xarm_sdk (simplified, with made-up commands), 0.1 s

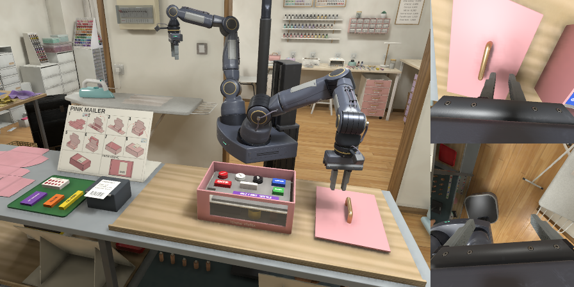R 344 -342 434, 0 0 -100, 0 -100 0, 110. L -27 658 127, 0 -1 -100, 94 -35 1, 25. Base. Camera 600 1376 655, -25 -88 -40, -96 27 0
right.set_servo_cartesian([343.5, -342.3, 433.8, -179.9, 0.1, -0.1])
right.set_gripper_position(850)
left.set_servo_cartesian([-27.4, 658.3, 127.3, 179.7, 0.3, 69.7])
left.set_gripper_position(189)
base.move(0.0, 0.0, 0.0)

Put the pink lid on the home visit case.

right.set_servo_cartesian([343.5, -342.4, 433.8, -180.0, 0.1, -0.1])
left.set_servo_cartesian([-55.7, 670.7, 116.7, 180.3, -0.1, 61.2])
base.move(0.1, -0.1, 0.0)
